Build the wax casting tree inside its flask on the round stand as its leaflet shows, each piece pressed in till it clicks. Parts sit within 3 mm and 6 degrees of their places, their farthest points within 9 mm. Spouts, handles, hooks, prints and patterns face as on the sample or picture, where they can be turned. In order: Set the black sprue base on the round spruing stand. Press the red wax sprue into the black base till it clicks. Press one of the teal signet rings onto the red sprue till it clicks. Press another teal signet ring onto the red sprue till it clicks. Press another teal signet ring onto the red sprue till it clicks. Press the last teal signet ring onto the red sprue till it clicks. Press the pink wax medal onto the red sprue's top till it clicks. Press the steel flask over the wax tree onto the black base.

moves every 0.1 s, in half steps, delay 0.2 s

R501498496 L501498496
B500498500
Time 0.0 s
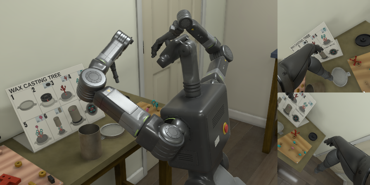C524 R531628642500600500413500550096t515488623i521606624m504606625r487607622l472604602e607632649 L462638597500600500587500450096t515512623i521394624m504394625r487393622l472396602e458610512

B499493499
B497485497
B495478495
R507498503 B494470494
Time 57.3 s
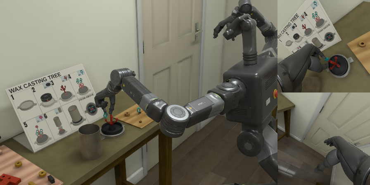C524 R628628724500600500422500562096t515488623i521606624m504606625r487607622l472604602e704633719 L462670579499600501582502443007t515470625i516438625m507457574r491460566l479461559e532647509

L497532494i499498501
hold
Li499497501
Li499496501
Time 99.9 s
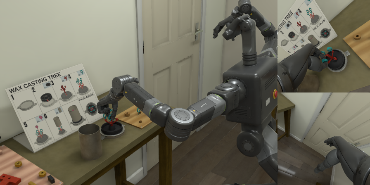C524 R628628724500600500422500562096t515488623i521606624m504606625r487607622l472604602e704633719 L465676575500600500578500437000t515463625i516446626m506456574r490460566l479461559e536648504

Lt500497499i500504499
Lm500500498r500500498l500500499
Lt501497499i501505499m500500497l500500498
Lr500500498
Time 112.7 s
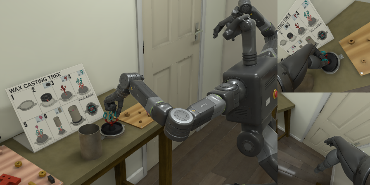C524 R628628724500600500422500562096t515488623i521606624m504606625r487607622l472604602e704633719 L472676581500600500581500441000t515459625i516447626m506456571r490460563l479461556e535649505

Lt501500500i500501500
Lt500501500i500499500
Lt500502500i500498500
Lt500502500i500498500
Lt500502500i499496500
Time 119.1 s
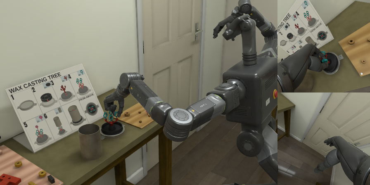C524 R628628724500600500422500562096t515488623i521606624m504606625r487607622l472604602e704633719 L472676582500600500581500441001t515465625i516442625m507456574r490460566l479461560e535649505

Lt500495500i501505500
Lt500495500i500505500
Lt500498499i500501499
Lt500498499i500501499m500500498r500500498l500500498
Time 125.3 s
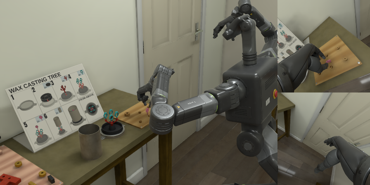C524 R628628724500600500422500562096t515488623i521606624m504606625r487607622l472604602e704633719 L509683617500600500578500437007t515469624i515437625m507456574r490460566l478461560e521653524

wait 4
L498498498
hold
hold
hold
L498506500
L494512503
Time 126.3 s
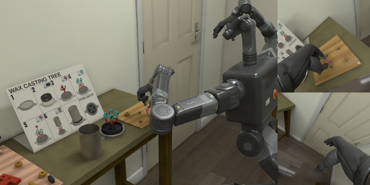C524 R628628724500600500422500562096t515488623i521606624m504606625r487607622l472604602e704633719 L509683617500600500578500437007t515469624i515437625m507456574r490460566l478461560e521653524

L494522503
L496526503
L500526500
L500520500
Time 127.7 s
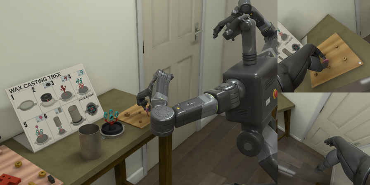C524 R628628724500600500422500562096t515488623i521606624m504606625r487607622l472604602e704633719 L508689617500600500578500437001t515464624i516441625m507456574r490460566l478461560e522655524

Lt500496500i500504500
Li500504500
Lt500500499i500501500
L502500500t501496498i501505498m500500498r500500499l501500498
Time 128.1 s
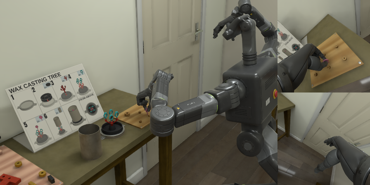C524 R628628724500600500422500562096t515488623i521606624m504606625r487607622l472604602e704633719 L508689617500600500578500437000t515461624i516444626m507456574r490460566l478461560e522655524

Lt501495498m500500497r500500497
Lm500500497l501500497
L500492498m500500497r500500497
L500484498m500500497r500500497l500500498
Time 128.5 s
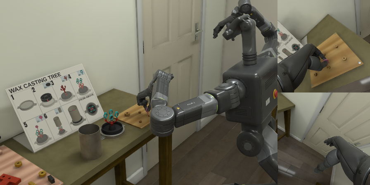C524 R628628724500600500422500562096t515488623i521606624m504606625r487607622l472604602e704633719 L508689618500600500578500437000t515461624i516445625m507456572r490460564l479461558e521655524

L498468498m500500497l500500498
L497458496m500500497r500499498l500500498
L495460495
L495472495
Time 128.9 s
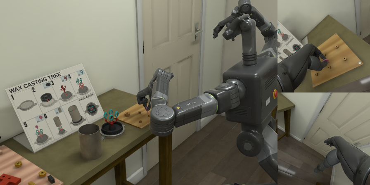C524 R628628724500600500422500562096t515488623i521606624m504606625r487607622l472604602e704633719 L508686617500600500578500437000t515461624i516445625m507456568r490460561l479461555e521654524

L495486495m500500499r499499499l500499499
L497492496
hold
L500498500
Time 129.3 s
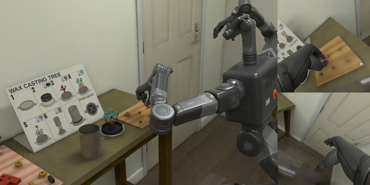C524 R628628724500600500422500562096t515488623i521606624m504606625r487607622l472604602e704633719 L507681617500600500578500437000t515461624i516445625m507456567r490459560l479460554e521653524

hold
hold
L495490495
L490478489
L479456481502500502500
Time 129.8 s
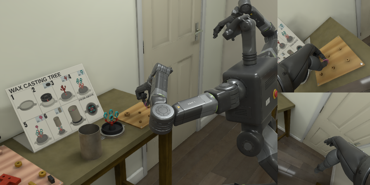C524 R628628724500600500422500562096t515488623i521606624m504606625r487607622l472604602e704633719 L507681616500600500577500437000t515461624i516445625m507456566r490459559l478460554e521653524

L471440472
L462426466502500502500
L455426459502500502500
L448430454503498504500e514480475
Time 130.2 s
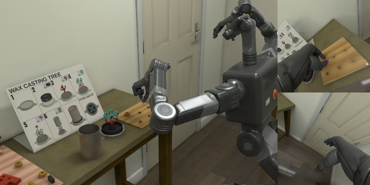C524 R628628724500600500422500562096t515488623i521606624m504606625r487607622l472604602e704633719 L502670612499600501577501437000t515461624i516445625m507456566r490459559l478460554e522650522

L441438449503498506500
L434452442
L429466439503500504500
L426480435503500504500
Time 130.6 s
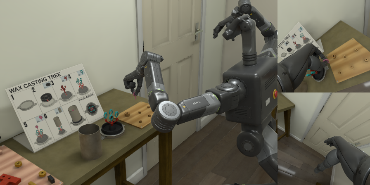C524 R628628724500600500422500562096t515488623i521606624m504606625r487607622l472604602e704633719 L490658602497600503578504437000t515461624i516445625m507456566r490459559l478460554e525647517

L426492435503500504500
L426502433503498504500
L426512435503498506500
L438528445
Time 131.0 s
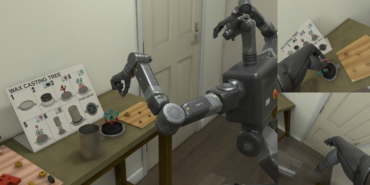C524 R628628724500600500422500562096t515488623i521606624m504606625r487607622l472604602e704633719 L476656590495600504578507438000t515461624i516445625m507456566r490459559l478460554e529648512

L450540456501500504500
L471538474
L488524488
L498512498502500502500
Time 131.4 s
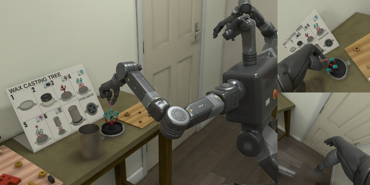C524 R628628723500600500422500562096t515488623i521606624m504606625r487607622l472604602e704633719 L465663581493600505578509438000t515461624i516445625m507456566r490459559l478460554e533649508

L500508500
hold
L502502502
hold
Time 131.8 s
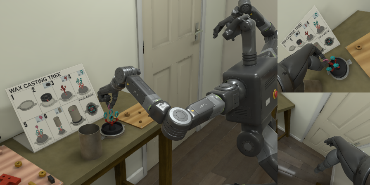C524 R628628724500600500422500562096t515488623i521606624m504606625r487607622l472604602e704633719 L465665581492600506578510438000t515461624i516445625m507456566r490459559l478460554e534649507

L500500500
L500500500
hold
hold
hold
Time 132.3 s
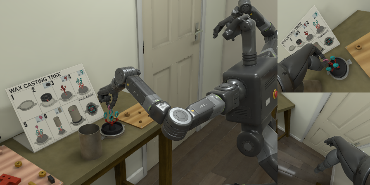C524 R628628724500600500422500562096t515488623i521606624m504606625r487607622l472604602e704633719 L465665581492600506578510438000t515461624i516445625m507456566r490459559l478460554e534649507

hold
hold
hold
L502496502
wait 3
L502502502498496500500
L502506502496494501500
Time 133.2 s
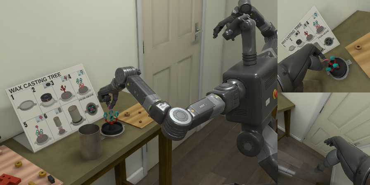C524 R628628724500600500422500562096t515488623i521606624m504606625r487607622l472604602e704633719 L465665581492600506578510438000t515461624i516445625m507456566r490459559l478460554e534649507

L502508502
L502506502498498500500
L502504502
L502504500
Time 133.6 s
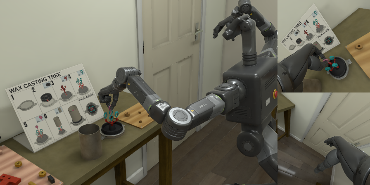C524 R628628724500600500422500562096t515488623i521606624m504606625r487607622l472604602e704633719 L465667581492600504580509440000t515461624i516445625m507456566r490459559l478460554e534649507

L500506500
L500508500
L500510500
L500508500
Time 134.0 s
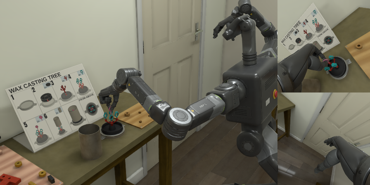C524 R628628724500600500422500562096t515488623i521606624m504606625r487607622l472604602e704633719 L466668581492600504580509440000t515461624i516445625m507456566r490459559l478460554e534649506

L500504500
hold
hold
hold
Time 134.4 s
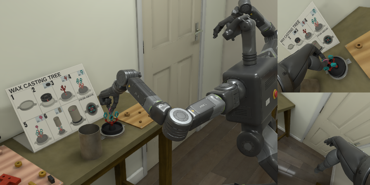C524 R628628724500600500422500562096t515488623i521606624m504606625r487607622l472604602e704633719 L466669581492600504580509440000t515461624i516445625m507456566r490459559l478460554e534649506

L500502500
hold
hold
hold
Lt500498499i500502499
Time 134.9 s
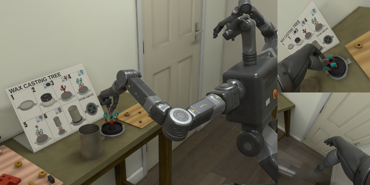C524 R628628724500600500422500562096t515488623i521606624m504606625r487607622l472604602e704633719 L466669581492600504580509440000t515461624i516445625m507456566r490459559l478460554e534649506

L500502500500500498500t501500500i500501500
L500500502497500494500t500501500i500499500
L498500502494500491500t500502500i500498500
L498496502494500489500t500502500i500498500
L498492502494500489500t500503500i500497500
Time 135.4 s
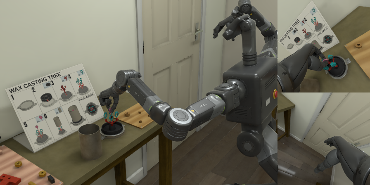C524 R628628723500600500422500562096t515488623i521606624m504606625r487607622l472604602e704633719 L466670581494600503580507440000t515462624i516444625m507456566r490459559l478460554e533649507

L500480502t500506500i499493500m500500502r500500502l500500502
L502470500t500506500m500502504r500502503l500500503
L509466494m500501504r500502503
L514468489t500503500m500501504r500501503
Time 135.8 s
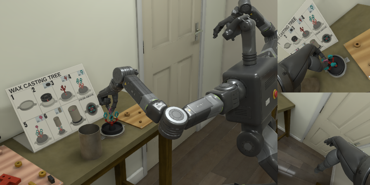C524 R628628724500600500422500562096t515488623i521606624m504606625r487607622l472604602e704633719 L465668581500600500580500440004t515467624i516439625m507456568r490459560l478460555e530649511

L518476487l500500502
L518486487t500501501m499500502r500500502
L513494492i500499500m499499502r500500502
Ll501501501
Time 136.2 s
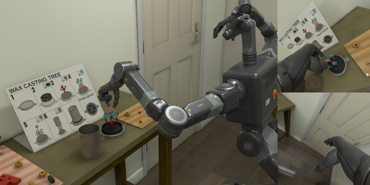C524 R628628724500600500422500562096t515488623i521606624m504606625r487607622l472604602e704633719 L468662579500600500580500440008t515470624i515436625m507457572r490460564l478460558e531648509

L502498500r500499501
hold
Ll500501501
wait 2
L500506500
L500512500
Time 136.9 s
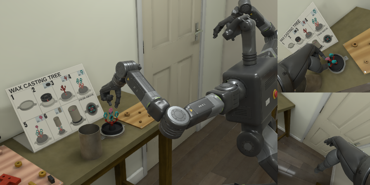C524 R628628724500600500422500562096t515488623i521606624m504606625r487607622l472604602e704633719 L469662578500600500580500440010t515471625i516435625m506457574r490460566l478461560e532648509

L500516500
L500514500
L502512500
L500510500
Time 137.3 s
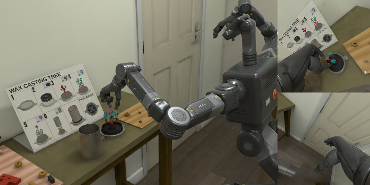C524 R628628724500600500422500562096t515488623i521606624m504606625r487607622l472604602e704633719 L469665578500600500580500440010t515470625i516435625m506457574r490460566l478461560e532649508

L500514498
L500520498
L499524496i499501501
L499526496
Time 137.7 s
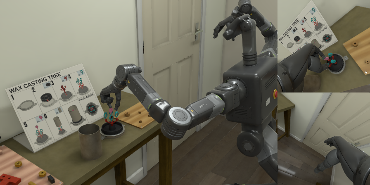C524 R628628724500600500422500562096t515488623i521606624m504606625r487607622l472604602e704633719 L469665579499600501580502440009t515470625i516436625m506457574r490460566l478461560e533649507

Li499500501
L499526496
Li499499501
Li499498501
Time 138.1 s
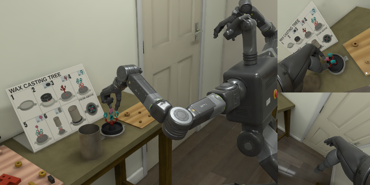C524 R628628724500600500422500562096t515488623i521606624m504606625r487607622l472604602e704633719 L469665579497600502580503440009t515471625i515437625m506457574r490460566l478461560e534649507

hold
L499520496
L500508498
L500498500i499498501
L500492500
L494490503
L487492508
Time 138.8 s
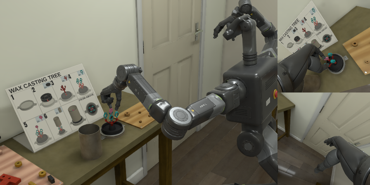C524 R628628724500600500422500562096t515488623i521606624m504606625r487607622l472604602e704633719 L469665579499600500580501440010t515471625i515435626m506457574r490460566l478461560e533649508

L482500513i500501499e485496517
L482508515e490496512
L488514510i500501499
L495520505
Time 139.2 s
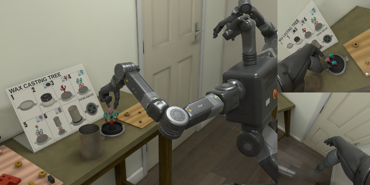C524 R628628724500600500422500562096t515488623i521606624m504606625r487607622l472604602e704633719 L467665580500600500580500440010t515471625i515435626m506456574r490460566l478461560e530648510

L498522500
L500518500
L502510500
L502504500
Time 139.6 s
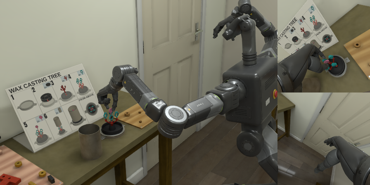C524 R628628724500600500422500562096t515488623i521606624m504606625r487607622l472604602e704633719 L465669581500600500580500440009t515470625i515436625m506456574r490460566l478461560e531649510

hold
hold
Lt500494500i500504500
hold
Lt500494500i500505500
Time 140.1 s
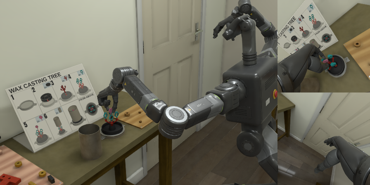C524 R628628724500600500422500562096t515488623i521606624m504606625r487607622l472604602e704633719 L465670581500600500580500440009t515470625i515436625m506456574r490460566l478461560e531649510

Lt500494500i501505500
Lt500495500i501505500
Lt500495500i501505500
Lt500499499i500505500
